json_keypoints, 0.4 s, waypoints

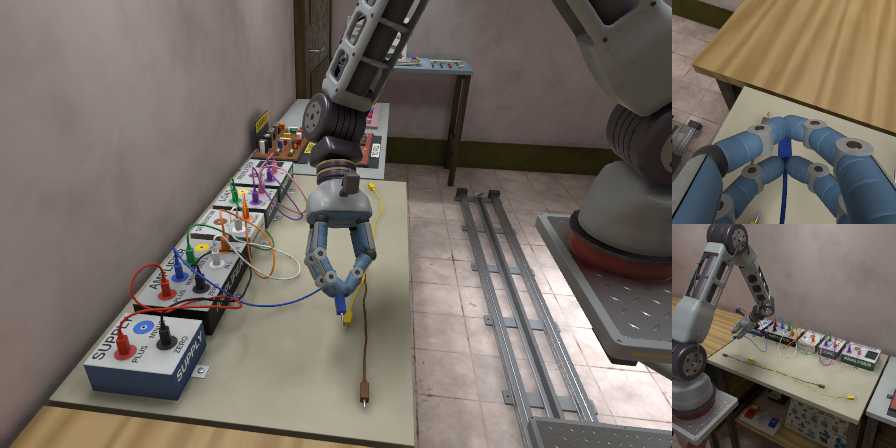R 699 168 139, -14 70 -70, 94 31 13, 0, tips 18 -3 146, 18 5 147, -18 9 146, -18 -7 146. Base. Camera 659 655 514, 9 -86 -49, -99 -11 2
{"arm": {"points": [715.9, 84.0, 223.1, 689.7, 164.9, 137.8, 708.5, 171.2, 140.3], "thumb": [17.9, -3.4, 145.9], "index": [18.4, 5.1, 147.3], "middle": [-18.4, 8.6, 146.0], "ring": [-18.4, -7.4, 146.3]}, "base": [0.0, 0.0, 0.000]}

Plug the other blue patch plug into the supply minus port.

{"arm": {"points": [805.6, 128.4, 286.2, 789.1, 171.5, 175.0, 806.0, 183.2, 178.9], "thumb": [18.1, 29.7, 120.4], "index": [18.4, -42.7, 104.9], "middle": [-18.4, -36.7, 109.2], "ring": [-18.4, 37.7, 107.6]}}
